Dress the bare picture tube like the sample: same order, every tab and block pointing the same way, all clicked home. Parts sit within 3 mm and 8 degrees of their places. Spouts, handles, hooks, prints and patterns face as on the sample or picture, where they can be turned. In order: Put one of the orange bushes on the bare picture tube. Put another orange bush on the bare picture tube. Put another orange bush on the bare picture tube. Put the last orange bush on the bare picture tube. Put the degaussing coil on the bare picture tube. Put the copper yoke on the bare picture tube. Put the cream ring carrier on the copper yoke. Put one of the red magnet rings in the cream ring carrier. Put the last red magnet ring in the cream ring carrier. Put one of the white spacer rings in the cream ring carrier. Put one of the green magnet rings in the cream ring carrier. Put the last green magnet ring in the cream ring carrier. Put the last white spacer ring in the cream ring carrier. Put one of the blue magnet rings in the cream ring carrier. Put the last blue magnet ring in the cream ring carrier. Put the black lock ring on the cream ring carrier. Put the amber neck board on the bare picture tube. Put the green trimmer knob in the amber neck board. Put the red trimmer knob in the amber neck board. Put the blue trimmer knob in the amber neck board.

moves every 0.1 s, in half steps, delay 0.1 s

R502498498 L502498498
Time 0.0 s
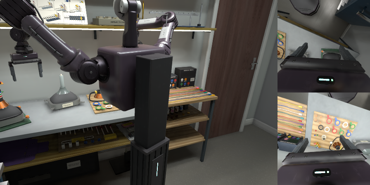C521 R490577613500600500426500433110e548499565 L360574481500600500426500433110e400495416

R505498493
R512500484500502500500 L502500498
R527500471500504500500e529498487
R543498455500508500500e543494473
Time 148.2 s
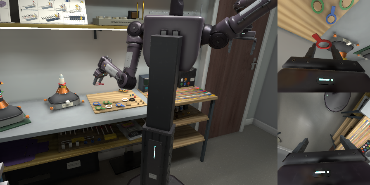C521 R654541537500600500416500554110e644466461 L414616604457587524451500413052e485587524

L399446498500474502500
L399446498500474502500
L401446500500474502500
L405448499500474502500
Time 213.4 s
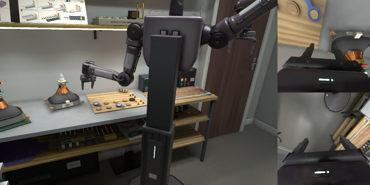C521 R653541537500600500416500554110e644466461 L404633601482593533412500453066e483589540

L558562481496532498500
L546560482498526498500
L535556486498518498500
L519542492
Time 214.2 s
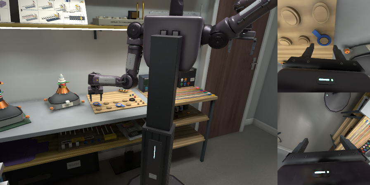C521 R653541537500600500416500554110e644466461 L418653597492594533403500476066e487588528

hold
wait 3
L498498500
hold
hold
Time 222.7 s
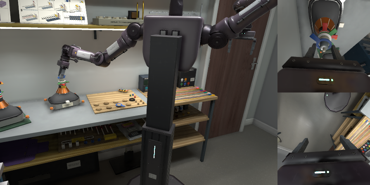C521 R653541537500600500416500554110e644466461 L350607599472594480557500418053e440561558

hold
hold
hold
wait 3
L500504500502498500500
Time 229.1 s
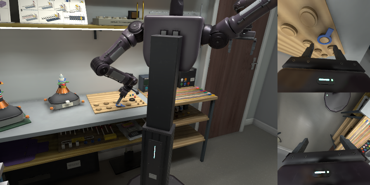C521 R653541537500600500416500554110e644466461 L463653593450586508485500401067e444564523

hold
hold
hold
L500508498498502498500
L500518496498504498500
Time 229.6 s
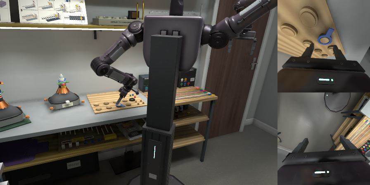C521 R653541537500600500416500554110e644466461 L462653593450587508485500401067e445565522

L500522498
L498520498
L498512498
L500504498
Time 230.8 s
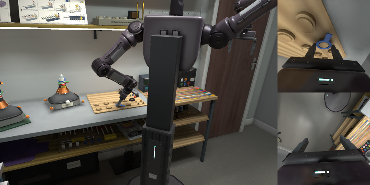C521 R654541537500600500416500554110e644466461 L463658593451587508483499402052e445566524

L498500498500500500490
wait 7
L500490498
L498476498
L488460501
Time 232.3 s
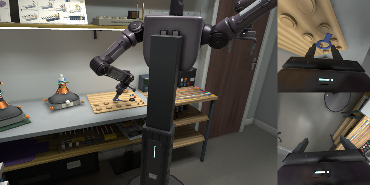C521 R653541537500600500416500554110e644466461 L452644594452587511477500403052e447562511

L410442509500512500500
L409442511500512502500
L409442511500512502500
L409440511500512502500
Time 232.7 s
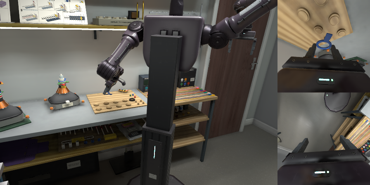C521 R653541536500600500416500554110e644466461 L433631596453587515468500405052e463568500

L408442509500512502500e580562531
L408442509500512502500e564564563
L408444507500512500500e551562593
L408444507500512500500e530552613
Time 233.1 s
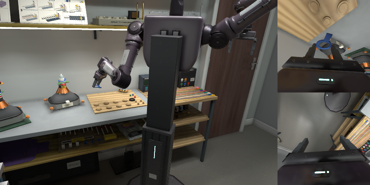C521 R654541536500600500416500554110e644466461 L413619598455587520459500409052e479582513

L408442507500512500500e503536627
L408442507498512500500e484520635
L410442507498512500500e476504636
L412442506500512502500e468488623
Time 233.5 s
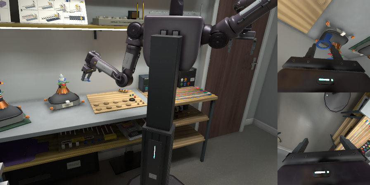C521 R653541537500600500416500554110e644466461 L393607600458587525449500414052e477587543

L414444506500512502500e457476596
L416452502500512502500e443468563
L415460500500510500500e431464530
L413472498500510500500
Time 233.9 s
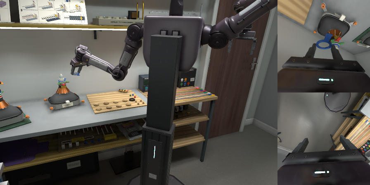C521 R653541537500600500416500554110e644466461 L374597602460587529442500419052e465580559

L415484496500510502500
L421492495500510502500
L429498492500508502500
L445508492500506502500
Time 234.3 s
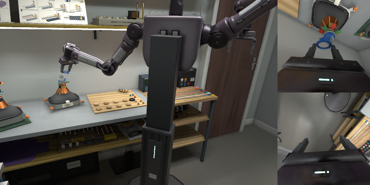C521 R653541537500600500416500554110e644466461 L357596601463587532435501424052e450572555

L461518495
L479530496
L494538497500500502500
L502534496
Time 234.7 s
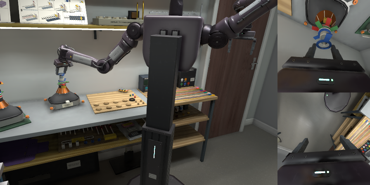C521 R653541537500600500416500554110e644466461 L351602601463587533434500425052e447570549

L504524496
L502512496
hold
hold
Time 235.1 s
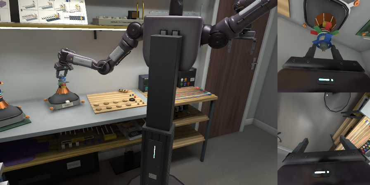C521 R653541537500600500416500554110e644466461 L351606601463587533434500425052e447571548

hold
hold
hold
hold
hold
hold
L504496498
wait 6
L502504496
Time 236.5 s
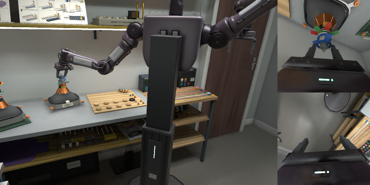C521 R653541537500600500416500554110e644466461 L351606601463587533434500425052e448571548

L502512496
L502518496
L500518496
L502516496
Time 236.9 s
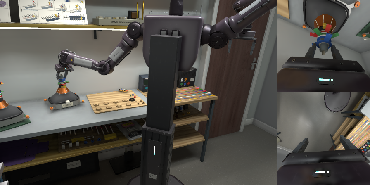C521 R653541537500600500416500554110e644466461 L351610600463587533434500425052e448571546

L502512498
hold
hold
hold
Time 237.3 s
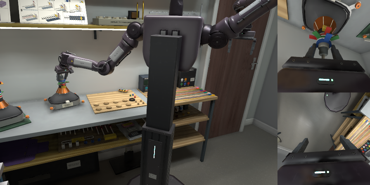C521 R653541537500600500416500554110e644466461 L351612600463587533434500425052e448572546

L502498498500500500510
L502498498500500500509
hold
hold
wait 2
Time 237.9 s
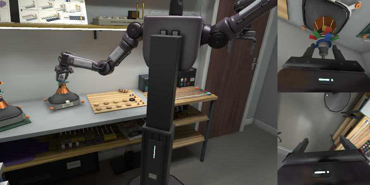C521 R653541537500600500416500554110e644466461 L351612600463587533434500425061e448572546

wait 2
L502488498
L502474496
L509456491
L518442486
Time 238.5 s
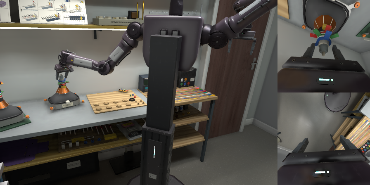C521 R653541537500600500416500554110e644466461 L352606600463587533434500425061e448572547

L529442487500498500500
L537452492500496498506
L553472504498494496500
L571492518498492496500
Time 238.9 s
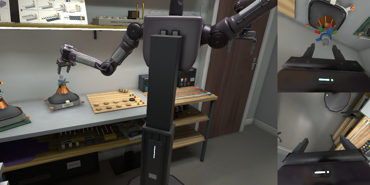C521 R653541537500600500416500554110e644466461 L360596599462587531436500423061e454574555

L588510526498488496500
L598520527496486496500
L599530522495486495500
L599536518497486494500
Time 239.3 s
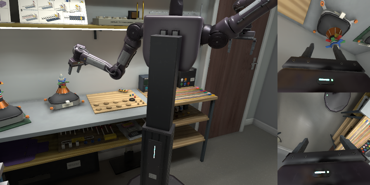C521 R653541537500600500416500554110e644466461 L381601605462589524444499417067e469582558

L597540517499488494500
L596542515497486494500
L596542515497486494500e540518447
L597544517497488494500e530512446
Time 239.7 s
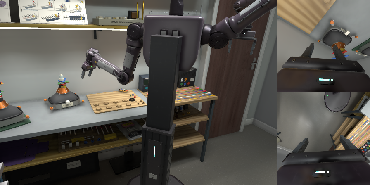C521 R653541537500600500416500554110e644466461 L402610609463591519454499411067e482588548

L595544517497488494500e521508443
L595542517499486494500e513502444
L595542517499486494500e504498451
L595542517499486494500
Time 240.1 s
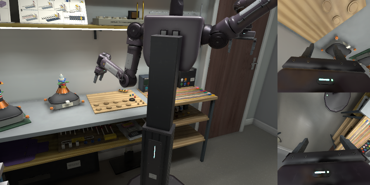C521 R653541537500600500416500554110e644466461 L424619613465593513463499407067e484589535

L597542517499486494500
L595542517499488494500
L595542517499488494500
L595542517499486494500
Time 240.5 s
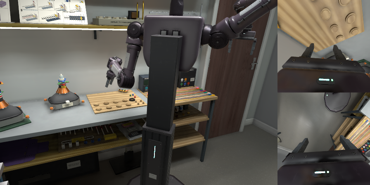C521 R653541537500600500416500554110e644466461 L446629618467594509473500404067e480587528

L597542517499486494500
L597542517499488492500
L595542517499488492500
L595540519499486494500
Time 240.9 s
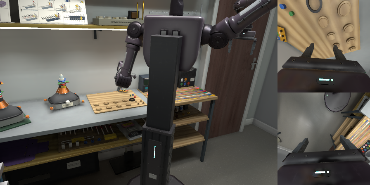C521 R654541537500600500416500554110e644466461 L467639622471595505484500401067e477587531

L591538517499488494500
L580538515499488494500
L566540512502490496500
L549542508502494496500
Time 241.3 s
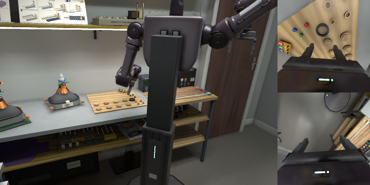C521 R654541537500600500416500554110e644466461 L485648626473596501493500400067e477587539

L527536503
L508524501500498498500
L500512500
hold
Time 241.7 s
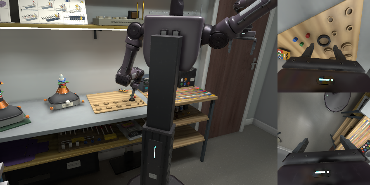C521 R654541536500600500416500554110e644466461 L489654626474597501495499400067e477587541

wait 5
L498500498
hold
hold
hold
L498506498
L498514498
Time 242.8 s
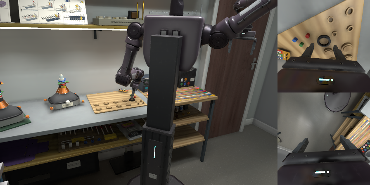C521 R654541537500600500416500554110e644466461 L489654626475597501495500400067e477587541

L498522498
L498528500502500502500
L500526498
L500516498
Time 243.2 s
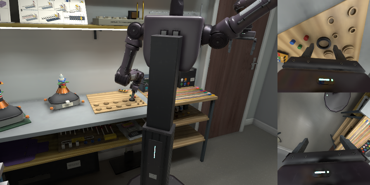C521 R654541537500600500416500554110e644466461 L489659626474596502495500400067e475587543

hold
L500502498
L498500498500500500460
L498500498500500500460
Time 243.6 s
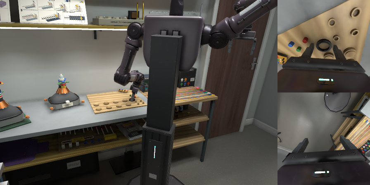C521 R654541537500600500416500554110e644466461 L489661626474596502495500400067e475587543

L500498498500500498460
hold
L498500498500500500460
L498500500500500500490
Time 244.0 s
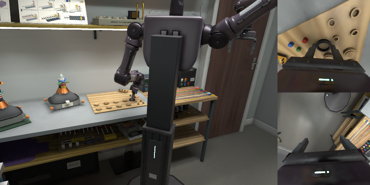C521 R654541537500600500416500554110e644466461 L489661626474597502495500400053e475587543

L498500500500500500490
L498500498500500500490
Le495498509
hold
hold
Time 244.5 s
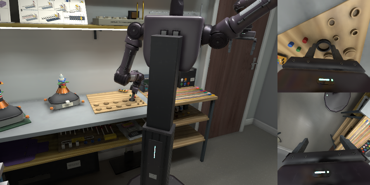C521 R654541536500600500416500554110e644466461 L489661626474597502495500400053e474586544

hold
hold
L500490498
L498476498
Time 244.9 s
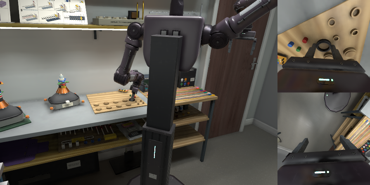C521 R654541537500600500416500554110e644466461 L489660626474597502495500400053e475586543

L496458498
L490446499
L468448498500502500500
L443454495
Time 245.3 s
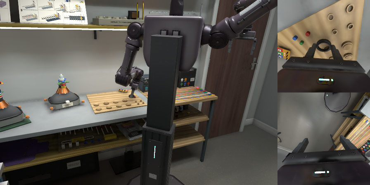C521 R654541536500600500416500554110e644466461 L485650626474597502494500400053e477587540

L423458495500502500500
L409458495500504502500
L403458493
L401456496500502500500
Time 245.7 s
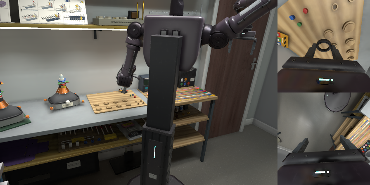C521 R653541536500600500416500554110e644466461 L466641625474597502492500400053e480588536

L403456495500504500500
L403456493
L403456495500502502500
L403456495500504500500
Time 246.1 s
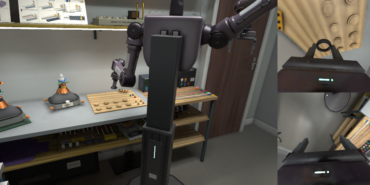C521 R654541537500600500416500554110e644466461 L445631624474597503490500401053e484589539

L403456493
L403456493500502502500e488494552
L403454495500502502500e476490553
L403456495500504500500e468488550
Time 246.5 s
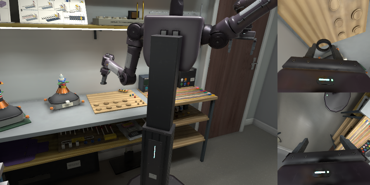C521 R653541537500600500416500554110e644466461 L423621623475597504487501401053e482588550

L403456493e459484545
L403454493500502502500e451478542
L403454493500502502500
L405456493500504500500
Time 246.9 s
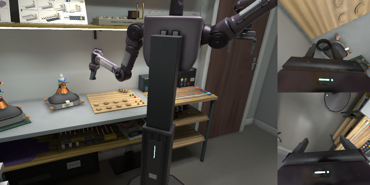C521 R653541537500600500416500554110e644466461 L401612622475597504485500401053e472583560

L404456491
L405454493500502502500
L407454493500504502500
L408456491
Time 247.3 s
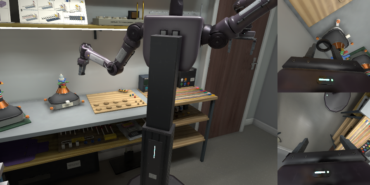C521 R653541537500600500416500554110e644466461 L380602621475597504482500402053e457573566

L414462484500502502500
L420468473500502502500
L430476456500502502500
L441486443500504502500
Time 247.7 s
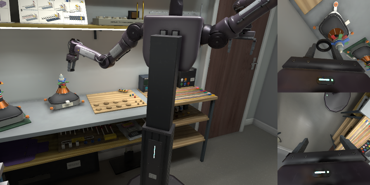C521 R653541537500600500416500554110e644466461 L361596615475597505481500402053e445563565

L454494435
L462498438500502500500
L472508449e483490476
L482520464e487494475
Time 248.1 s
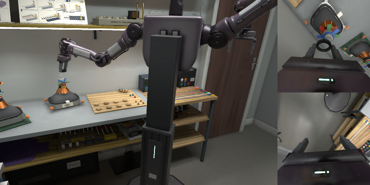C521 R653541536500600500416500554110e644466461 L353596602475597506478500402053e440560560

L491534479
L499540492
L502534498
L502522498
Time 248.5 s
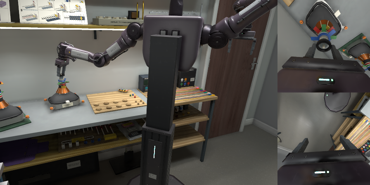C521 R653541537500600500416500554110e644466461 L351604600475597505479500402053e440561556

L502512496
hold
hold
hold
hold
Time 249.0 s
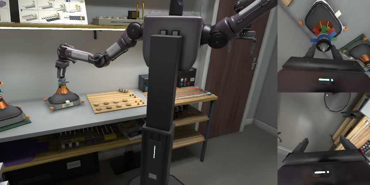C521 R653541537500600500416500554110e644466461 L351606600475597505479500402053e440562555

hold
hold
hold
hold
L504496498
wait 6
L502504496500500502500
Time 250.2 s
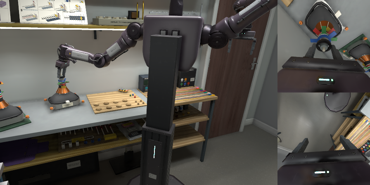C521 R653541537500600500416500554110e644466461 L352606600475597505479500402053e440562556

L502512496
L502516496502500502500
L500514498
L502514498
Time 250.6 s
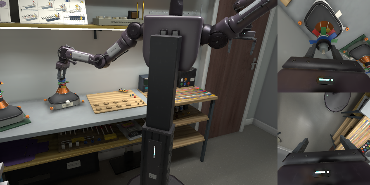C521 R653541537500600500416500554110e644466461 L351609600474596506479500402053e441563554

L502512498
hold
hold
hold
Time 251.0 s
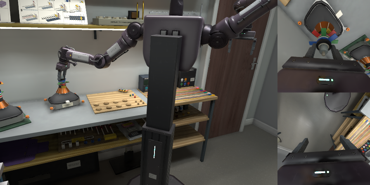C521 R653541537500600500416500554110e644466461 L352610600473596506479500402053e441563554

L502512496
L500520496
L502528496
L502536496
L500538496
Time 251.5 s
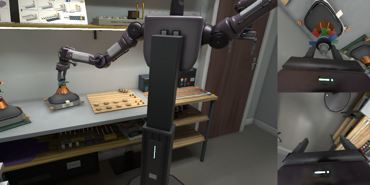C521 R654542536500600501416500554110e644466461 L351610600472596507479501402053e441563553

L502536496
L502526496
L502516496
L502504496
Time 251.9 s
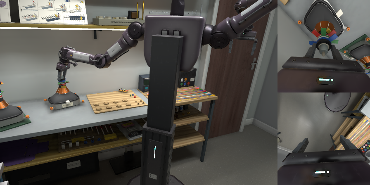C521 R654542536500600501416500554110e644466461 L351610600472596507479501402053e441563553

L502496496
L502494496
hold
hold
